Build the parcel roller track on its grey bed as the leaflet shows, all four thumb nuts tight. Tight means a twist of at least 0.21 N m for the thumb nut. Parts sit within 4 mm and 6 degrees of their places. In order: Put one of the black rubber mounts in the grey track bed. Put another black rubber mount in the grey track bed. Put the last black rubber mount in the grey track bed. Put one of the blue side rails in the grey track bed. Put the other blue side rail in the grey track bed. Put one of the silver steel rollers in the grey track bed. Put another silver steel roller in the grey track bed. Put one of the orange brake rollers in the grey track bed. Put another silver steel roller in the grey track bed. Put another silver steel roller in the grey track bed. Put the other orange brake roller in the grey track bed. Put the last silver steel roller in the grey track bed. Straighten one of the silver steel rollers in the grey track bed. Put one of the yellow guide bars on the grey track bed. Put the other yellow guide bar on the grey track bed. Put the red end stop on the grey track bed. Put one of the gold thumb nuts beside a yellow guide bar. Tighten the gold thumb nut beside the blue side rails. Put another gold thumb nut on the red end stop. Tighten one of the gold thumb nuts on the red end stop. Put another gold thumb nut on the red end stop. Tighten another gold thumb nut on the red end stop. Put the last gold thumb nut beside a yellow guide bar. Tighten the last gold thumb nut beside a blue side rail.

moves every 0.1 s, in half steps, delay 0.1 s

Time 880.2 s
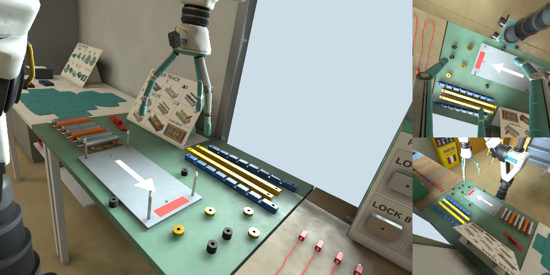C523 R494544389500600500437500578175t500404700i583548700m417548700e482447304

R497498501
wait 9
R496496500t500506500i495497500m505497500e509508493
R496494500t500512500i490494500m510494500e512514491
Rt500512500i490494500m510494500e512514491
Rt500511500i491495500m509495500
Rt500511500i490495500m510495500
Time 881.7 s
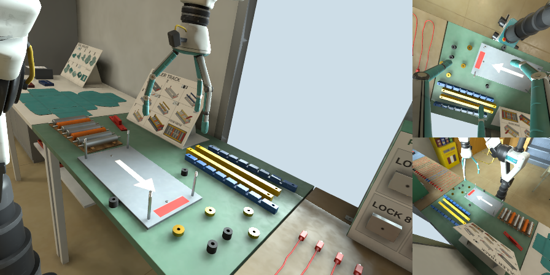C523 R494544389500600500437500578154t500417700i572542700m428542700e483449303

Rt500511500i490495500m510495500
Rt500511500i491495500m509495500
Rt500511500i491494500m509494500
Rt500511500i491494500m509494500
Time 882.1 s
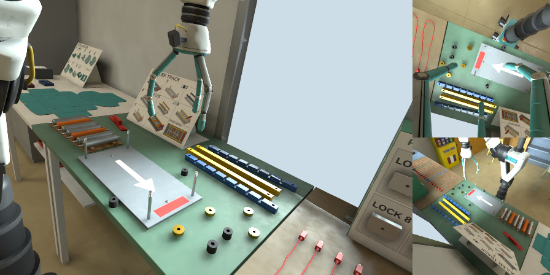C523 R494544389500600500437500578126t500431700i560535700m440535700e483449303

R495496501t500511500i490494500m510494500
Rt500511500i490495500m510495500
R495496501t500511500i490494500m510494500
Rt500512500i490494500m510494500
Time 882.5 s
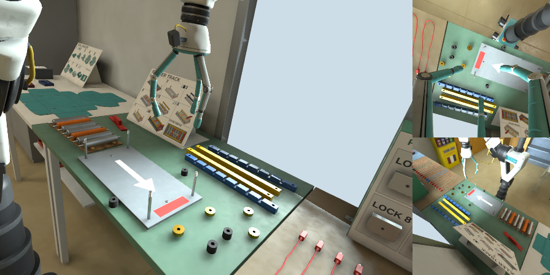C523 R494544389500600500437500578097t500446700i548528700m452528700e483449303

Rt500512500i490494500m510494500
Rt500512500i490494500m510494500
Rt500512500i489494500m511494500
Rt500512500i489494500m511494500
